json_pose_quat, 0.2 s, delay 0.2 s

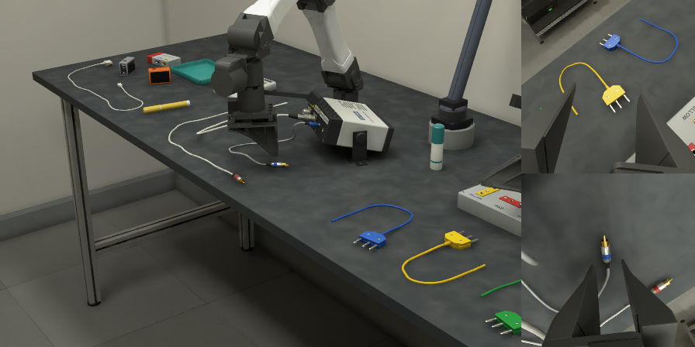R 396 -128 845, 0 4 -100, 59 81 3, 32. L 292 361 916, 74 -42 -53, -65 -64 -40, 75. Camera 1372 1274 1544, -51 -76 -40, -82 57 -3
{"right": {"position": [0.396, -0.128, 0.845], "rotation": [0.008, -0.310, -0.951, -0.019], "gripper": 0.032}, "left": {"position": [0.292, 0.361, 0.916], "rotation": [0.004, 0.765, -0.422, 0.486], "gripper": 0.075}}

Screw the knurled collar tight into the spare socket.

{"right": {"position": [0.394, -0.130, 0.814], "rotation": [0.014, -0.325, -0.945, -0.018]}}
